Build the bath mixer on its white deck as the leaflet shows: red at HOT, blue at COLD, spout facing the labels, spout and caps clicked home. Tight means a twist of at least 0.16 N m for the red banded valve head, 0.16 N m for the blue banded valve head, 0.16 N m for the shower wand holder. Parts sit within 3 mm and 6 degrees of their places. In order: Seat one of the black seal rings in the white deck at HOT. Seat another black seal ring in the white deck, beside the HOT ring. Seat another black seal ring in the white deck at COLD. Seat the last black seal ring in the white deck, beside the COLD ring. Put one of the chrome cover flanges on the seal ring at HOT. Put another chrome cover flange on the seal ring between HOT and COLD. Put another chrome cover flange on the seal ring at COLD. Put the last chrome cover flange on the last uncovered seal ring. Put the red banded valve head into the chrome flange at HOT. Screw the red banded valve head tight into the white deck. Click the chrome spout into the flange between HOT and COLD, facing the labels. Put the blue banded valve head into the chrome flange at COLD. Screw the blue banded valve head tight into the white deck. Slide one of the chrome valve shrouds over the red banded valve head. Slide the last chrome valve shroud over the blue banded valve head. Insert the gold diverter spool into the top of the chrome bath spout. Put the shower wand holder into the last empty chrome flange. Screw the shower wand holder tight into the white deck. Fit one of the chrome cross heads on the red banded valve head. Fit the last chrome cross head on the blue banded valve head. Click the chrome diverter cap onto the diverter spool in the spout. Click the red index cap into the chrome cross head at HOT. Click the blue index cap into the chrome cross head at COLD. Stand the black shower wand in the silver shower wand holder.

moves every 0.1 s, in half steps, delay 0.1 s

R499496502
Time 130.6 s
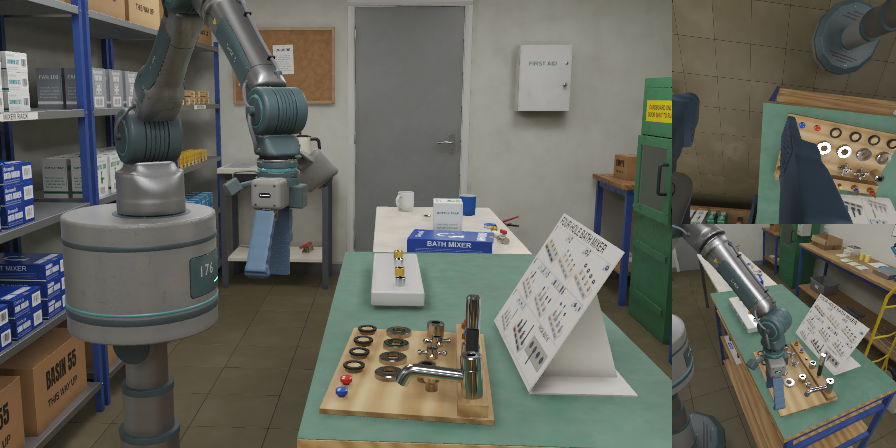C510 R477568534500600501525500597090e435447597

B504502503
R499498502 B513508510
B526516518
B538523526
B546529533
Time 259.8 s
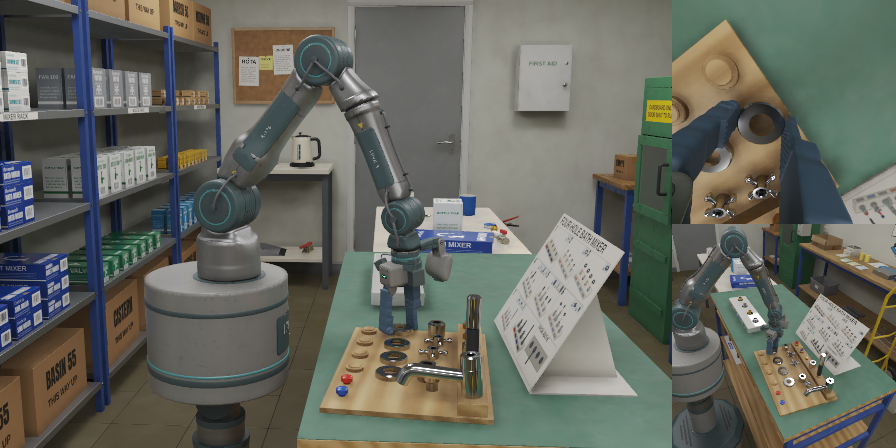C510 R541622640508600505586491551054e491476653

R503440578
R504448600
R504460607
R505466610
R505468610
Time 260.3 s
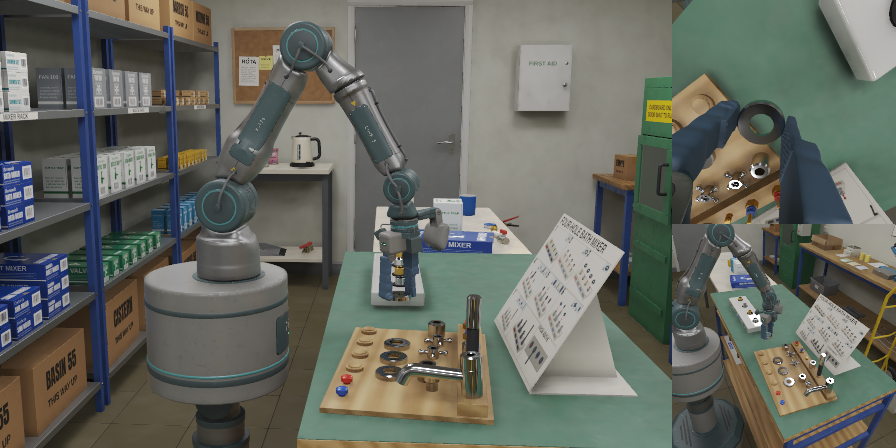C510 R543610664508600504586492551054e483469668

R503470609
R505470610
R504472611
R504474611
R504478611
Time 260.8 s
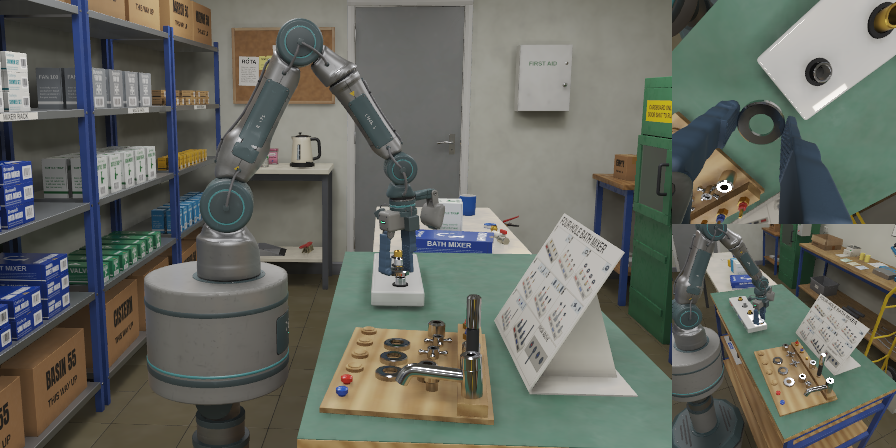C510 R544603693508600503586492551054e478467680

R504484611
R506488612
R506492612
R503496613
R503498613
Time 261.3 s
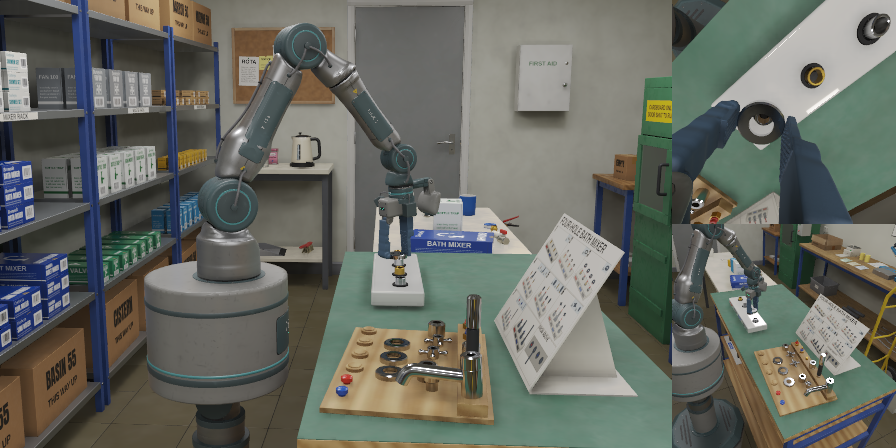C510 R545601722508600503586492551054e479470693

R504498611
R504498611
R504498611
R504498611
R504500611
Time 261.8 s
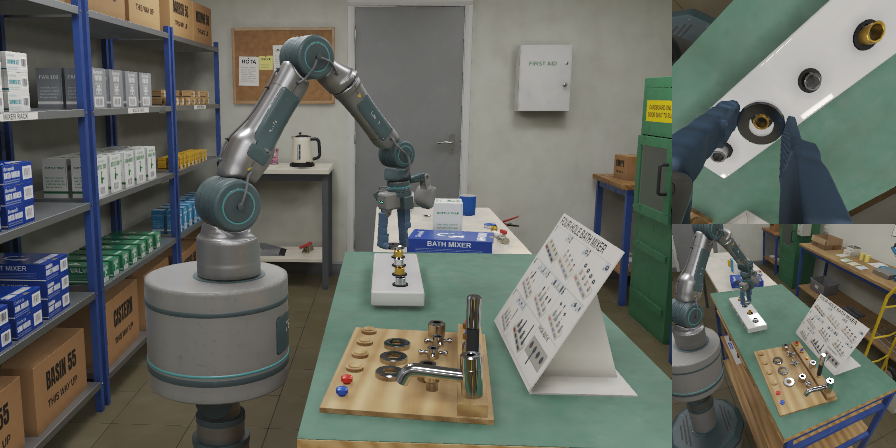C510 R547601751508600503586492551054e483475707

R504500611
R505498610
R503498609
R504498604
R501498596
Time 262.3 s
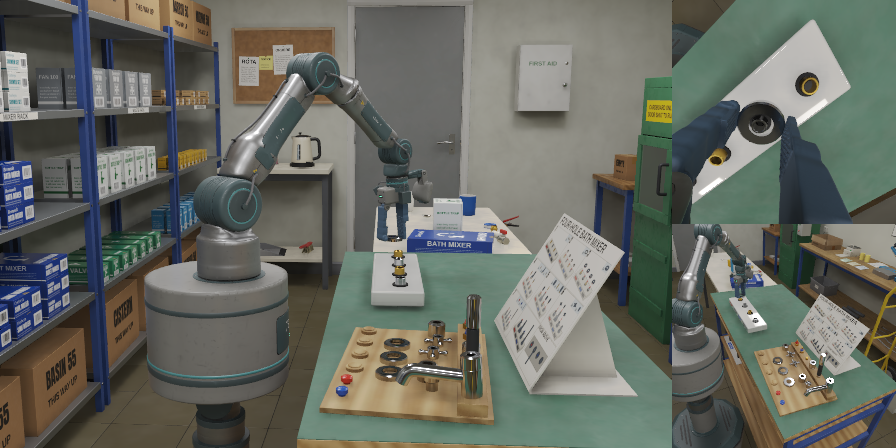C510 R548601780508600503586492551054e486485722

R501498573
R500496547
R499496521
R499496506503500499500
hold
